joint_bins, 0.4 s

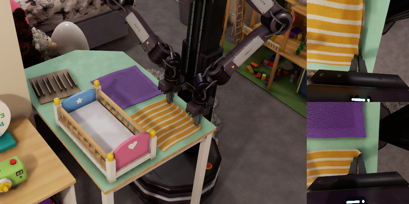R joints 26 1 -107 71 -44 -54 56, 132 73 753, 1 0 -100, -100 0 -1, 3. L joints -46 24 -11 99 -12 -49 -56, 128 251 753, 0 0 -100, -100 0 0, 2. Torso joints 916. Base. Camera 1088 1102 1964, -48 -58 -66, -79 62 4

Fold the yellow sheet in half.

129 132 134 137 120 123 132 9 124 129 131 136 124 124 131 0 128 128 128 128
